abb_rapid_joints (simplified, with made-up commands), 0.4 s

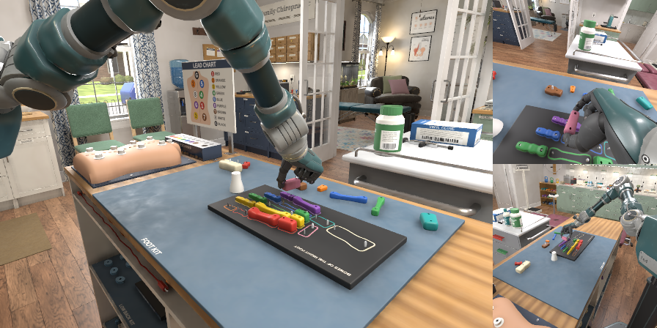R joints 49 126 -100 105 57 4 88, 242 -623 87, 40 24 -88, 52 -85 1, 29, tips 15 15 124, 15 75 125, 6 44 63, -10 42 56, -22 41 51. Torso joints 726. Base. Camera -478 -523 362, 95 2 -30, 1 -100 -4
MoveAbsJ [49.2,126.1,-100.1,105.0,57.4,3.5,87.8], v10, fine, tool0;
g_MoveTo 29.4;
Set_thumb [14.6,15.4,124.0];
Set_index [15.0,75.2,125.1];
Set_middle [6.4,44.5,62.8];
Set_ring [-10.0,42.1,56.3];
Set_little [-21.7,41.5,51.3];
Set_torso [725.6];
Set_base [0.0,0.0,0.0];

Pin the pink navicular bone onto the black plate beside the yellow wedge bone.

MoveAbsJ [38.2,127.8,-111.2,93.6,46.8,35.6,91.3], v300, fine, tool0;
g_MoveTo 14.4;
Set_thumb [16.1,28.6,122.3];
Set_index [16.4,62.0,123.0];
Set_ring [-10.1,42.3,56.1];
Set_little [-21.3,41.5,51.2];
Set_torso [721.8];
Set_base [0.1,0.0,0.0];
